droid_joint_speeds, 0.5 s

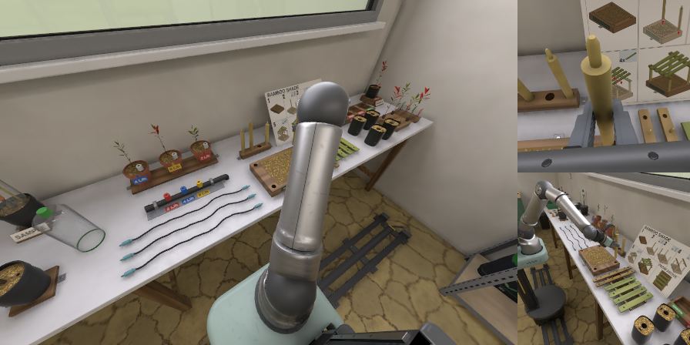R joints 43 35 -16 93 84 50 69, 547 -454 183, 82 -1 -57, -1 -100 1, 18. Torso joints 469. Base. Camera 0 108 661, 58 -36 -73, -53 -85 0

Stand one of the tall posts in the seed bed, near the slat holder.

[0.04, 0.07, 0.02, 0.00, 0.06, 0.01, -0.09, 0.91, 0.000, 0.000, 0.000, 0.000]
